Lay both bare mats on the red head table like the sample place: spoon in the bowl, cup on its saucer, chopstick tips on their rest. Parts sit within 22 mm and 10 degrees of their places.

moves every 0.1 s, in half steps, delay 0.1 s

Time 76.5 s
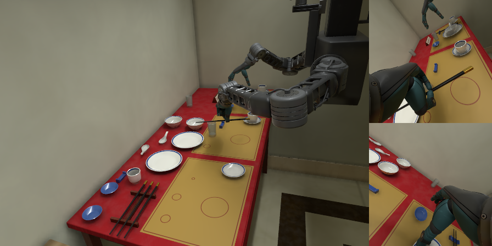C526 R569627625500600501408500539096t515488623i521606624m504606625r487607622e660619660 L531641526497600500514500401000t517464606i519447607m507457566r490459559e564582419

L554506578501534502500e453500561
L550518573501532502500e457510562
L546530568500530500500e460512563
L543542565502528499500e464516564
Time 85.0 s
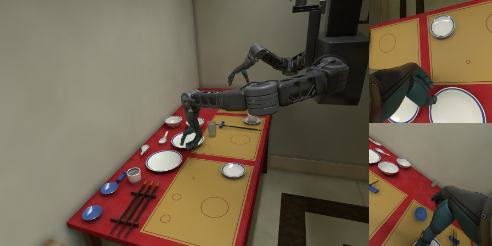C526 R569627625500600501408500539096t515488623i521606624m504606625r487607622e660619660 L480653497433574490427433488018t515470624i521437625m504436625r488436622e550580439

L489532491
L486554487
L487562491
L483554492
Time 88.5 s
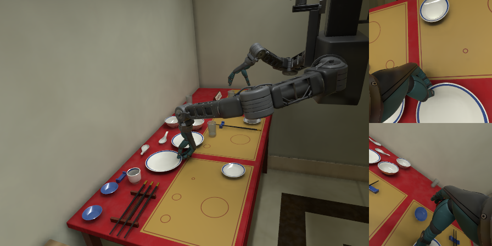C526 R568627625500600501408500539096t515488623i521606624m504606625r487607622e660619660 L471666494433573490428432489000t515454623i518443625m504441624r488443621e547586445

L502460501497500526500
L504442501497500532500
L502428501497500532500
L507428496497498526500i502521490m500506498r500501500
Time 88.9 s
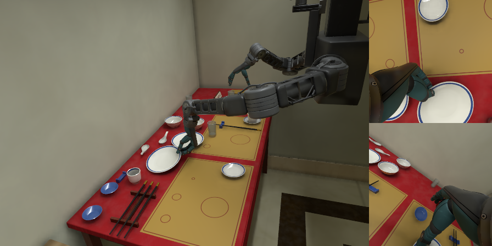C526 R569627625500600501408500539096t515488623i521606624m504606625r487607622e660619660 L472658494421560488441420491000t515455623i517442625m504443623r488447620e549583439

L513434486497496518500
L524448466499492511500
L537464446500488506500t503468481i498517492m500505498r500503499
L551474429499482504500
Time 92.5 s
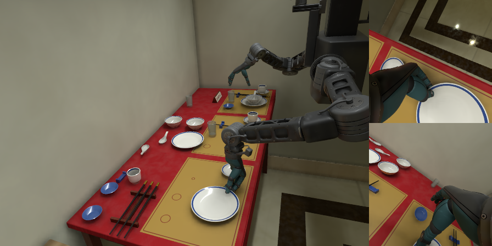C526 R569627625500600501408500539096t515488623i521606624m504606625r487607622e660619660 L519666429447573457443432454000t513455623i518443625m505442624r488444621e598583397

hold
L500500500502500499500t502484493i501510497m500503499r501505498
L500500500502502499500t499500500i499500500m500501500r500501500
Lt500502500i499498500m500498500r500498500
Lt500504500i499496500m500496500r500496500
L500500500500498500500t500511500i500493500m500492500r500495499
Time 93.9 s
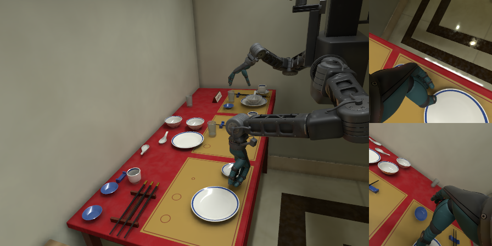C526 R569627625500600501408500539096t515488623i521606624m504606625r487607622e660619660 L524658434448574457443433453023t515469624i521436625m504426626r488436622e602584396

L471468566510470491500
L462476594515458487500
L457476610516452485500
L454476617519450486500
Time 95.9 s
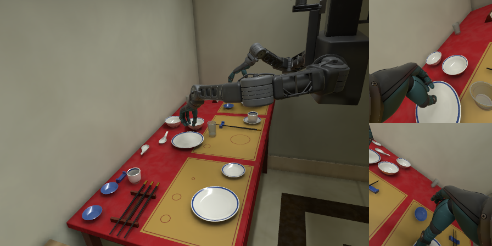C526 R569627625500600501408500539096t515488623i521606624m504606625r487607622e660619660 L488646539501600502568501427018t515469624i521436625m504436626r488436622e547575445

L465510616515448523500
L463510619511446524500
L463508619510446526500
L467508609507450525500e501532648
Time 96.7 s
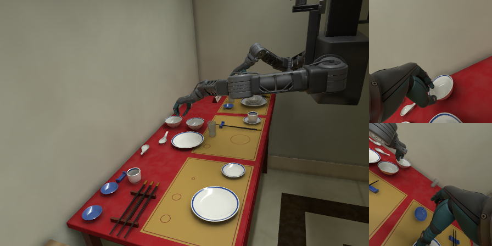C526 R569627625500600501408500539096t515488623i521606624m504606625r487607622e660619660 L474650583470595507594531486018t515469624i521436625m504436626r488436622e544586493

L496500507
hold
hold
hold
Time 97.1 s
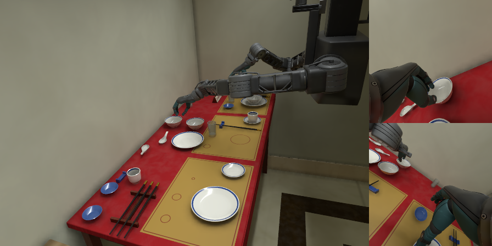C526 R569627625500600501408500539096t515488623i521606624m504606625r487607622e660619660 L473650585467594506594533489018t515469624i521436625m504436626r488436622e545588498

L498510507t500504500i500497500m500498500r500497500
L495522512498500501500
L494542516
L494552514
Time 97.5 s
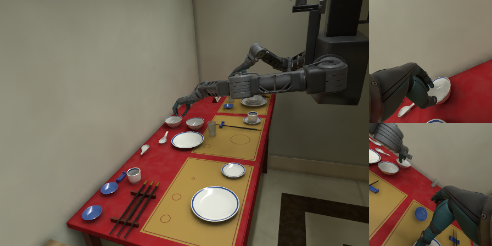C526 R569627625500600501408500539096t515488623i521606624m504606625r487607622e660619660 L473653586467594505594533489023t515472624i521434625m504434626r488434622e546589500

L496554509
L499542504
L500528500
L500516500e503502510
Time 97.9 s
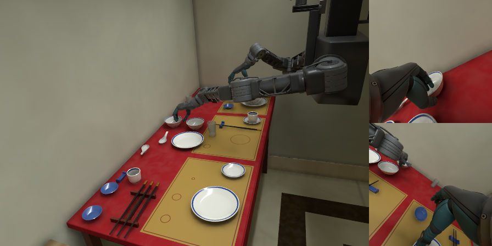C526 R569627625500600501408500539096t515488623i521606624m504606625r487607622e660619660 L472663588467594505594533489024t515473624i521434625m504434626r488433622e549596505

hold
hold
hold
Lt500496501i500505500m500506500r500505500
hold
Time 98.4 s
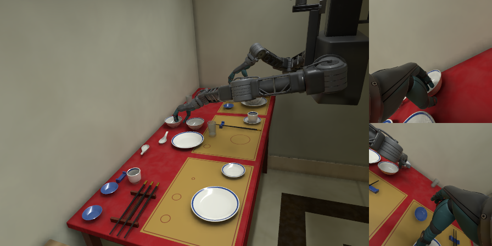C526 R569627625500600501408500539096t515488623i521606624m504606625r487607622e660619660 L472664588467594505594533489024t515473624i521434625m504434626r488433622e549596506

Lt500495500i500505500m500506500r500505500
Lt500494500i500505500m500506500r500506500
Lt500494500i500505500m500506500r500505500
Lt500495500i500506500m500506500r500506500
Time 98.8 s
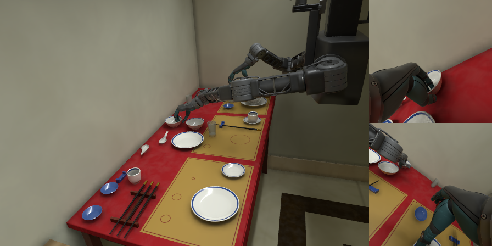C526 R569627625500600501408500539096t515488623i521606624m504606625r487607622e660619660 L472664588467594505594533489011t515467625i521440626m504442626r488440622e549596506

Lt500494500i500506500m500506500r500499500
Lt500498500i500506500
Lt500495498i500503499m501502499r500502499
Lt501485494i499507497m501505497r500503499
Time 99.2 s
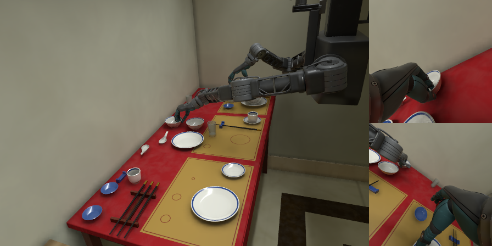C526 R569627625500600501408500539096t515488623i521606624m504606625r487607622e660619660 L472664588467594505594533489002t515463625i521446626m503448627r488441622e549596506

Lt503477490i499510494m501507495r500504499
Li499511495
L500498500501500502500
L500486500502500506500t501479492i499512495m500507497r501503499
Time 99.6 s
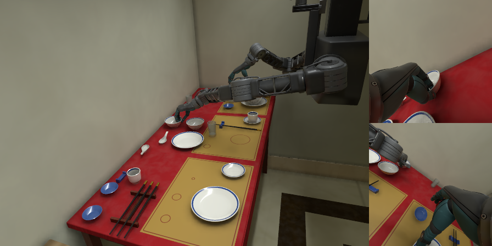C526 R569627625500600501408500539096t515488623i521606624m504606625r487607622e660619660 L472664588467594505594533489000t516461624i521446625m504448625r487443621e549596506

L502470499501500510500
L502448499502500516500
L503434497503498518500
L506438484502496514500t501478490i499516493m501508496r500502499
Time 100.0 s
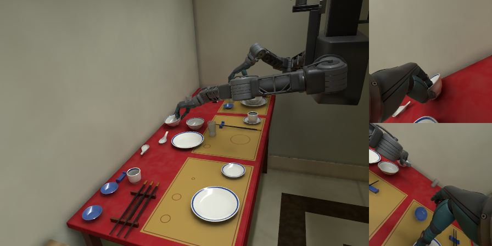C526 R569627625500600501408500539096t515488623i521606624m504606625r487607622e660619660 L472657588459591506591541489000t516460624i521445625m503448626r488444621e548593504

L509454466500494508500t502475488i498517492m501509495
L514474434499488504500t502472486i498519491m501510494r500503499e481470441
L522484409501482502500e480474429
L525490391500480500500t503474488i503520491e482476416
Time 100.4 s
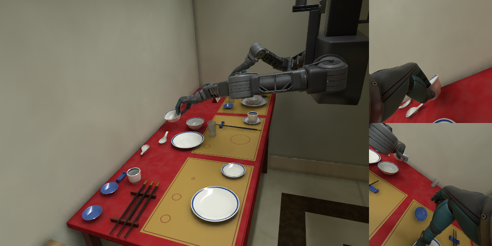C526 R569627625500600501408500539096t515488623i521606624m504606625r487607622e660619660 L474648579454589504589546495000t515458623i516445625m503449625r488446621e544588495

L526492388500478500500r500502499e487486412
L526492387500478500500e492484415
L526494387498478501500e497488418
L526492387498478499500e502486418
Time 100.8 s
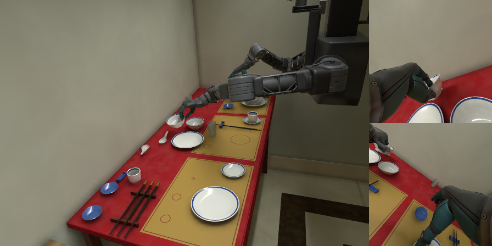C526 R569627625500600501408500539096t515488623i521606624m504606625r487607622e660620660 L480647557454589498588546508000t516459624i522446625m503449625r488445621e541584478

L526496387499478498500t501473486i497518491m502509495e506492419
L526496387500478500500e510492418
L526498387500478500500e513494423
L526500388498478501500t499470486i493513494e517496422
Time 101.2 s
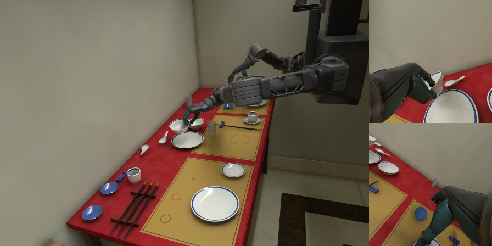C526 R569627625500600501408500539096t515488623i521606624m504606625r487607622e660619660 L485645534454589491586546521000t517463624i527450624m504449625r488444621e542582462

L526496387498478499500e522496423
L526500387499478498500e526500424
L526500387500478500500i495516492e530494423
L526500387500478500500
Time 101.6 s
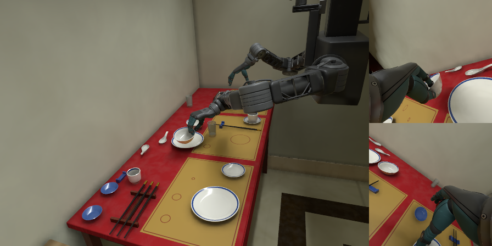C526 R569627625500600501408500539096t515488623i521606624m504606625r487607622e660619660 L490645511457589484582546533000t516460624i523446625m503449625r488445621e547581446

L526500388498478501500t501473487i498519491r501503499
L526500388498478501500
L526502388498478501500
L526502387500478500500e554498426
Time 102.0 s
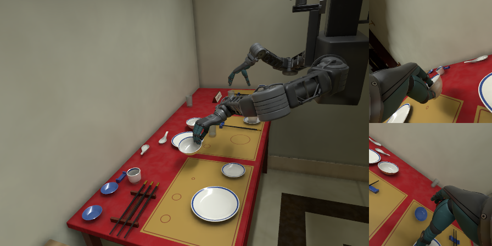C526 R569627625500600501408500539096t515488623i521606624m504606625r487607622e660619660 L495645489459589478576546545000t516460624i524447625m504449625r488445621e554581431

L526506387500478500500e557498432
L524506387500480500500i495516492r500504498
L524510389500480500500
L526512388498478501500
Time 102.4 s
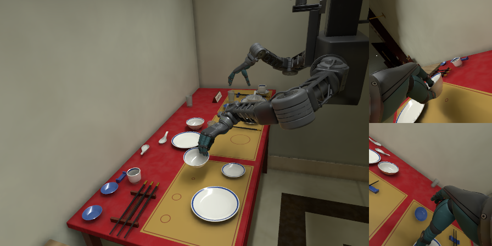C526 R569627625500600501408500539096t515488623i521606624m504606625r487607622e660619660 L501646466463589473569546555000t516461624i525447625m504449625r489445621e566582416

L526512388498478501500
L524512387498478501500
L524512389500480500500
L521510400500482500500
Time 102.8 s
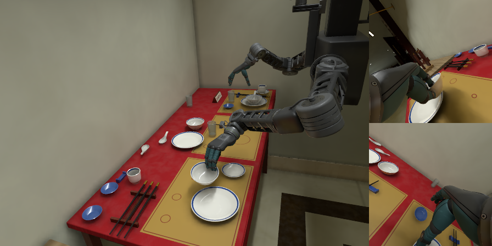C526 R569627625500600501408500539096t515488623i521606624m504606625r487607622e660619660 L506649443467588467560547565000t516461624i524447625m504449625r488445621e580583405

L519508415500484500500
L514506440498488501500i495517492r500505498
L508504462498492501500
L504502484
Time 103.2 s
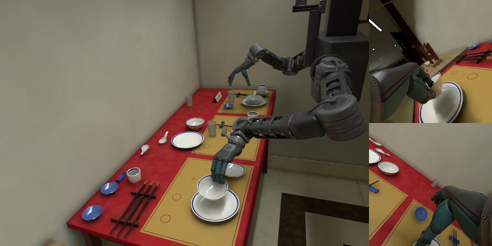C526 R569627625500600501408500539096t515488623i521606624m504606625r487607622e660619660 L510650427471588463554547570000t515460624i524447625m504449625r488445621e591584400

L501500496500498500500
Li497519490
hold
hold
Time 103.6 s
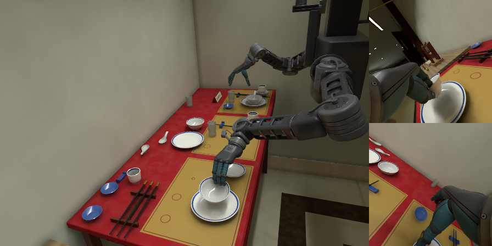C526 R569627625500600501408500539096t515488623i521606624m504606625r487607622e660619660 L510651426471588463553547571000t514460624i520446625m503449625r488446621e592583399

L498512501505500496500t504473488i501518492m501508496
L498528501509500493500
L498544501514500490500
L498550501514500490500
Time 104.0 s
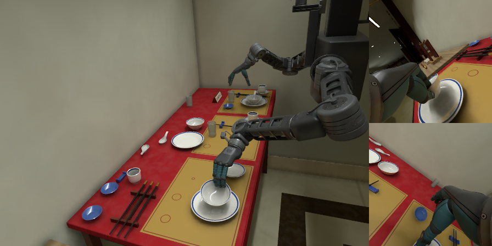C526 R569627625500600501408500539096t515488623i521606624m504606625r487607622e660619660 L510654426474591467554542573000t514459624i517445625m503449625r488447620e591583399

L498540501512500490500
L498524501
L500510500503500497500
L502506499502500499500
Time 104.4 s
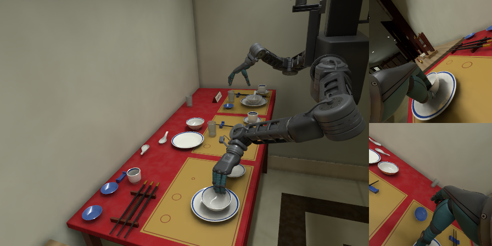C526 R569627625500600501408500539096t515488623i521606624m504606625r487607622e660619660 L510661427479594473556535575000t514460624i517446625m503450625r488448620e590584400

L501502498
hold
hold
L500500500499500498500t501486494i502510496m501504498r500501500
Lt499500500i500501500m500501500r500501500
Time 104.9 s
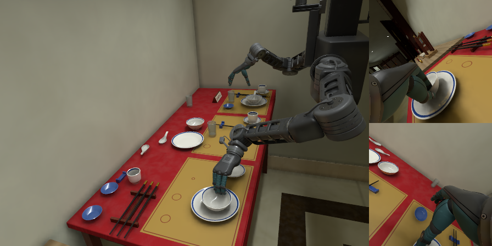C526 R569627625500600501408500539096t515488623i521606624m504606625r487607622e660619660 L510662427479594473556534575000t514460624i517446625m504450625r488448620e590584400

Lt500502500i499498500m500498500r500498500
L500500500501500502500t500503500i499495500m499495500r500495500
Lt501509500i499489500m499484502r500488501
L500498500t501511499i502490500m500486500r500489501
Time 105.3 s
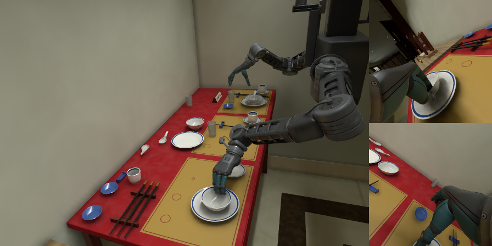C526 R569627625500600501408500539096t515488623i521606624m504606625r487607622e660619660 L510662427479594473556534575003t514463624i517444625m503448625r488446620e590584400

L500484500t501507500m501491500r499492501
L500466500i503498500
L499450502502500499500i502500500
L496446507504500499500t500499500r500499501e519502494
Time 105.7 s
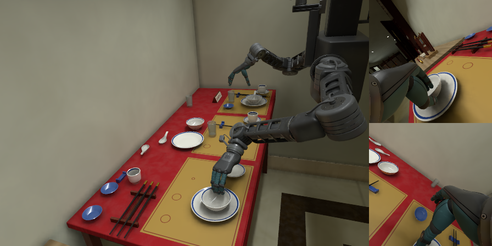C526 R569627625500600501408500539096t515488623i521606624m504606625r487607622e660619660 L510660427479594473556534575023t515472624i519434625m504435625r488436621e591583399

L485456527509498493500i501500500e493502504
L473470551515496487500
L463480573522492483500
L456484585528492482500
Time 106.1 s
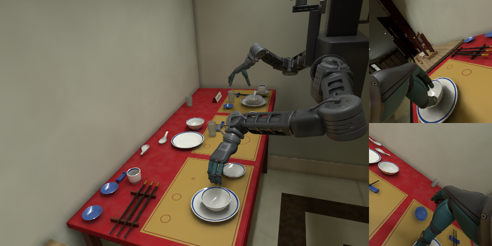C526 R569627625500600501408500539096t515488623i521606624m504606625r487607622e660619660 L508651430482596477556529577023t515472624i520434625m504435625r487434622e590583400

L455488590530492481500
L455490590530492481500
L455494590530490481500e430478553
L455496590530492481500e434478554
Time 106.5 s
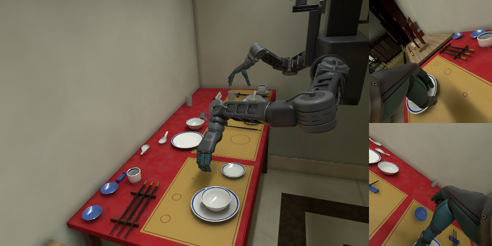C526 R569627625500600501408500539096t515488623i521606624m504606625r487607622e660619660 L499648450497600497553504584023t515472624i521434625m504435625r487434622e575580408

L455498590532492480500e439484555
L457500589532492482500e445490555
L457502589532492482500
L457506589531492485500
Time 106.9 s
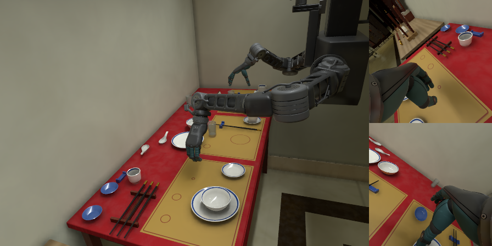C526 R569627625500600501408500539096t515488623i521606624m504606625r487607622e660619660 L491647469509598519547479586023t515472624i521434625m504435625r487434622e563577420

L457508589531490485500
L457510589533490484500
L456514587533492484500
L458518587532492487500
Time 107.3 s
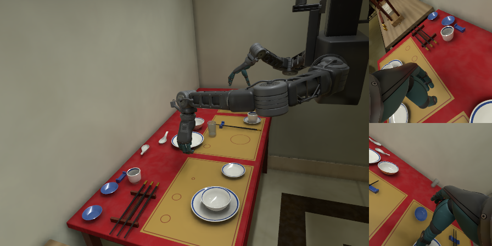C526 R569627625500600501408500539096t515488623i521606624m504606625r487607622e660619660 L482648488518590540538456581023t515472624i521434625m504435625r487434622e553578432

L462518579528492488500
L469516567524494491500e475514557
L476512548519496494500
L485508529512496497500
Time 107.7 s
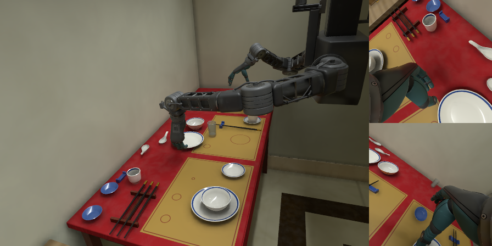C526 R569627625500600501408500539096t515488623i521606624m504606625r487607622e660619660 L475651504523578558529437572022t515472624i521434625m504435625r487434622e547582446

L493504512506498498500
hold
hold
hold
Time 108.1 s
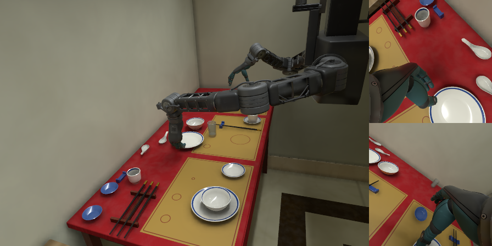C526 R569627625500600501408500539096t515488623i521606624m504606625r487607622e660619660 L473652508524574563527433569022t515472624i521434625m504435625r487434622e545583449

hold
L498516507r500502500
L496534514t501493498i500504499m500502499
L495554518t500499500i500501500m500501500
L495564518t501491498i500505499m500503499
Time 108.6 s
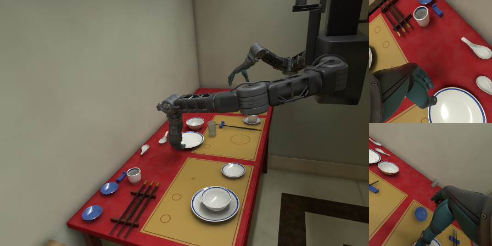C526 R569627625500600501408500539096t515488623i521606624m504606625r487607622e660619660 L473655509524574563527433569021t515470624i521435625m504435625r487436622e545585451

L501554518t501483494i500509497m500505498
L507536523t500503500i500499500m500499500
L509514523t500499500i500501500m500501500
L508506521t499511504i500495502m500498502
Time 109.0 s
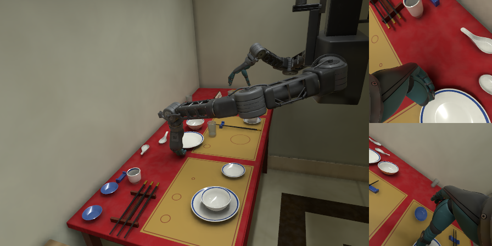C526 R569627625500600501408500539096t515488623i521606624m504606625r487607622e660619660 L473666513524574563527433569003t516458620i521442623m504439624r487436622e544590455

L507500517t499506502
L506500513
hold
Lm500499500
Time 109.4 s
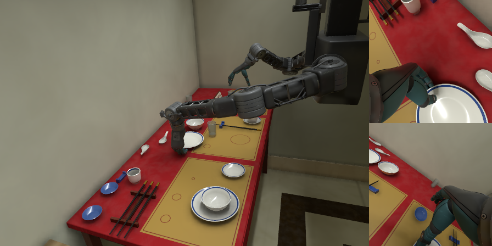C526 R569627625500600501408500539096t515488623i521606624m504606625r487607622e660619660 L474666517524574562527433569017t515469624i521437625m504437625r487436622e544590456

hold
Lm500498500
hold
L500502500t500496500i500504500m500504500r500505500
hold
Lt500496500i500505500m500504500r500506500
L501502502t500496500i500505500m500499500r500506500
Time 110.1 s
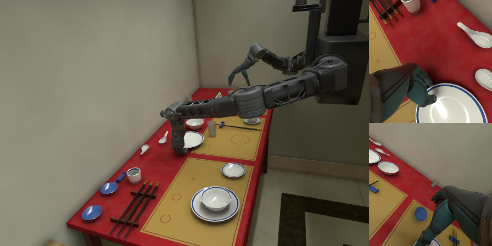C526 R569627625500600501408500539096t515488623i521606624m504606625r487607622e660619660 L474666517524574562527433569013t515467624i521440625m504439625r487440622e544590456

Lt500496500i500505500m500498500r500506500
Lt500496500i500499500r500506500
Lt500496500r500501499
Lt500496500
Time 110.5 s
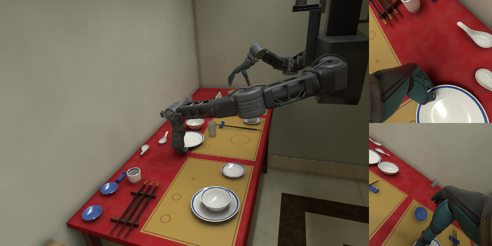C526 R569627625500600501408500539096t515488623i521606624m504606625r487607622e660619660 L474666517524574563527433569006t515463624i521444626m504440625r487446622e544590457

Lt500496500i500499500
Lt500499500i500502500m500499501
Lt501487495i500510497m500504499r501502499
Lt503474487i499517493m500508497r501504498
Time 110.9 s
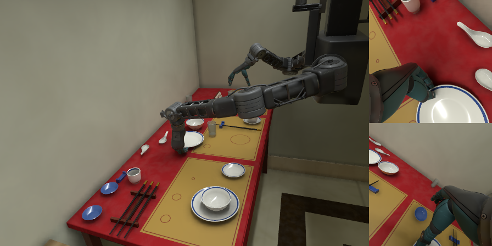C526 R569627625500600501408500539096t515488623i521606624m504606625r487607622e660619660 L474666517524574562527433569004t515459624i521442626m504440625r487444622e544590457

L500500500t505466480i499520490m501510495r501505498
Lt505468482
Li500520490m501509496
Li503521491r501506498
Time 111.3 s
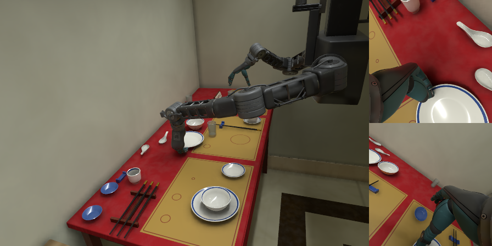C526 R569627625500600501408500539096t515488623i521606624m504606625r487607622e660619660 L474666517524574563527433569000t514456623i517444624m505442624r488445621e544590457

L500502500
hold
L500504500
hold
L500500500503498497500
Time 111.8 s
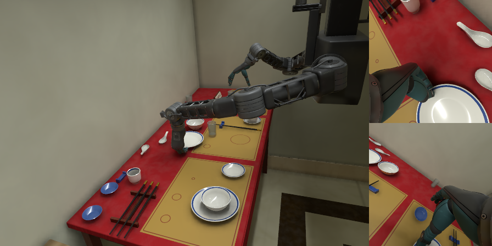C526 R569627625500600501408500539096t515488623i521606624m504606625r487607622e660619660 L474667517523574563528433569000t514456623i517444625m505443624r488445622e544590456

L499492498507500496500
L499478498517500493500
L499460496524500489500
L498440494530498487500e505490476
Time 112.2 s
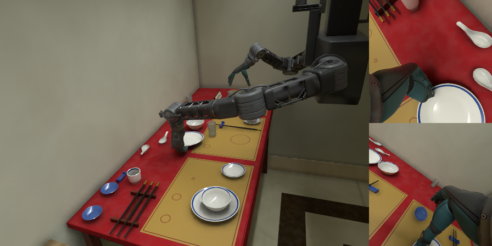C526 R569627625500600501408500539096t515488623i521606624m504606625r487607622e660619660 L474665517525570567526429565000t514456623i517444625m505443624r488446621e544591455

L499420496532500487500i502522490m500507497e505482476
L505404496526502490500e506472469
L516396499517506493500t505467481i501521490m500505498r499500500
L534404501509510495500i499519491
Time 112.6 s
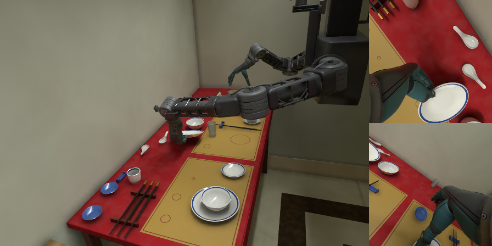C526 R569627625500600501408500539096t515488623i521606624m504606625r487607622e660619660 L475647517530553579519415549000t516458624i521445625m505444624r488449620e545588450

L551428502505514496500
L570454503502518499500
L588472502502522499500
L601484502502526499500
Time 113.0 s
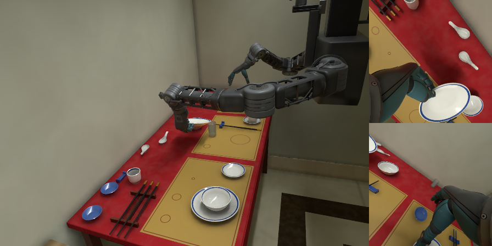C526 R569627625500600501408500539096t515488623i521606624m504606625r487607622e660619660 L486634517539551577523414545000t517457624i521445625m504444624r487448620e548583442

L609494502501528498500
L609506502501530498500e527496455
L602516502501528498500
L596528502502526499500
